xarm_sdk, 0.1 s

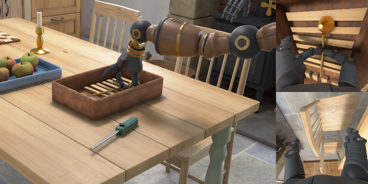R 733 -237 228, 20 0 -98, 0 100 0, 126, tips 0 -75 145, 23 74 147, 0 74 147, -23 74 147. L 778 419 29, 31 -2 -95, -95 6 -31, 0, tips 0 12 129, 23 -83 143, 0 -5 132, -23 -83 143. Camera -191 1434 581, 61 -70 -37, -73 -68 7
right.set_servo_cartesian([733.2, -236.9, 228.1, 179.8, 11.4, 179.9])
right.set_gripper_position(850)
right.move_thumb(0.0, -75.3, 145.1)
right.move_index(23.0, 73.6, 146.7)
right.move_middle(0.0, 73.6, 146.7)
right.move_ring(-23.0, 73.6, 146.7)
left.set_servo_cartesian([777.7, 419.4, 29.1, -161.7, 0.3, -93.7])
left.set_gripper_position(0)
left.move_thumb(0.0, 12.2, 128.8)
left.move_index(23.0, -82.6, 143.0)
left.move_middle(0.0, -5.4, 131.6)
left.move_ring(-23.0, -82.5, 143.0)

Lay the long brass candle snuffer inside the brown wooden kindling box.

right.set_servo_cartesian([733.4, -236.8, 228.1, 179.8, 11.4, 179.9])
left.set_servo_cartesian([777.8, 419.5, 27.6, -161.6, 0.2, -93.6])
left.set_gripper_position(33)
left.move_thumb(0.0, 15.7, 128.8)
left.move_index(23.0, -82.2, 143.2)
left.move_middle(0.0, -7.9, 131.6)
left.move_ring(-23.0, -82.2, 143.2)
